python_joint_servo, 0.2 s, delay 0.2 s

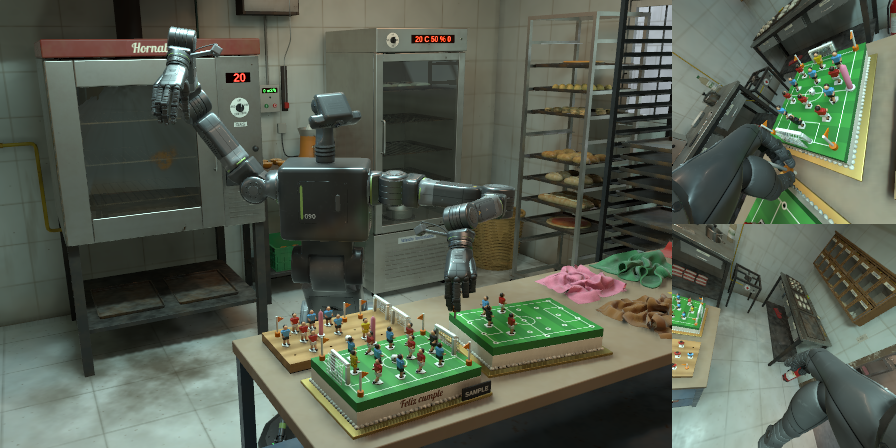R joints 1 142 38 72 -50 90 -165, 376 -334 591, 0 0 -100, 100 0 0, 96, tips 15 -12 123, 21 106 124, 4 106 125, -13 107 122, -28 104 102. L joints 86 72 -81 101 71 -61 25, 519 389 147, 1 7 -100, -99 11 0, 4, tips 15 -37 124, 24 -53 125, 6 -58 126, -10 -43 56, -22 -42 51. Torso joints 292. Base. Camera 1995 283 756, -96 -12 -26, -12 99 -1
right.servo_j([0.016, 2.480, 0.655, 1.255, -0.866, 1.575, -2.872])
right.gripper.move(0.096)
right.move_thumb(0.015, -0.012, 0.123)
right.move_index(0.021, 0.106, 0.124)
right.move_middle(0.004, 0.106, 0.125)
right.move_ring(-0.013, 0.107, 0.122)
right.move_little(-0.028, 0.104, 0.102)
left.servo_j([1.510, 1.259, -1.411, 1.758, 1.233, -1.063, 0.432])
left.gripper.move(0.004)
left.move_thumb(0.015, -0.037, 0.124)
left.move_index(0.024, -0.053, 0.125)
left.move_middle(0.006, -0.058, 0.126)
left.move_ring(-0.010, -0.043, 0.056)
left.move_little(-0.022, -0.042, 0.051)
torso.move(0.292)
base.move(0.000, 0.000, 0.000)

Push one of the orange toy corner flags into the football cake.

right.servo_j([0.016, 2.485, 0.658, 1.243, -0.864, 1.582, -2.877])
left.servo_j([1.503, 1.234, -1.426, 1.398, 1.452, -0.958, 0.017])
left.gripper.move(0.000)
left.move_thumb(0.016, -0.045, 0.122)
left.move_index(0.023, -0.050, 0.124)
left.move_middle(0.006, -0.052, 0.123)
torso.move(0.290)
base.move(0.000, 0.000, -0.001)
